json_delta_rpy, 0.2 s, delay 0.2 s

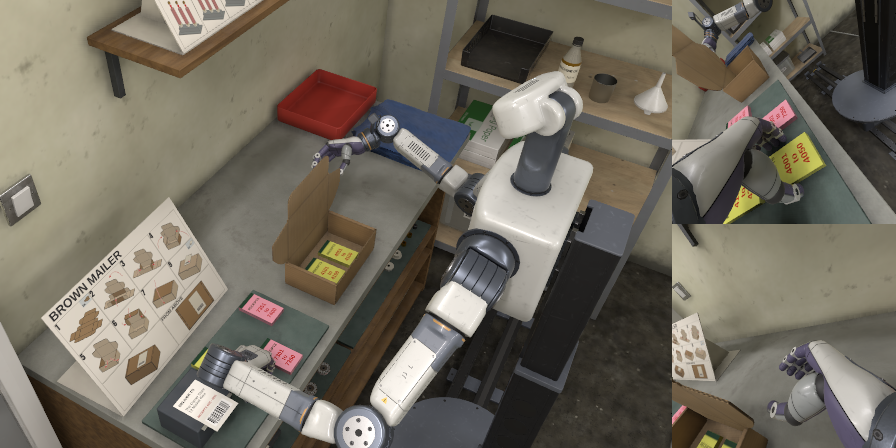R 624 -225 139, 0 87 -50, 100 0 0, 48, tips 15 15 124, 21 78 126, 4 79 125, -13 79 121, -28 81 109. L 447 402 27, 1 0 -100, 1 100 0, 69, tips 15 -6 125, 21 -89 126, 4 -89 125, -12 -89 122, -28 -91 108. Base. Camera -51 1076 1346, 31 -65 -69, -88 -48 5

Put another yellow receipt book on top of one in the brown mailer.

{"right": {"grip": 0.51}, "left": {"grip": 0.39, "thumb": {"thumb_x": 0.9, "thumb_y": -3.8, "thumb_z": -1.0}, "index": {"index_x": 0.0, "index_y": 4.8, "index_z": -1.0}, "middle": {"middle_x": -0.1, "middle_y": 3.6, "middle_z": -1.0}, "ring": {"ring_x": 0.0, "ring_y": 2.8, "ring_z": 0.0}, "little": {"little_x": 0.1, "little_y": 2.3, "little_z": 0.4}}}
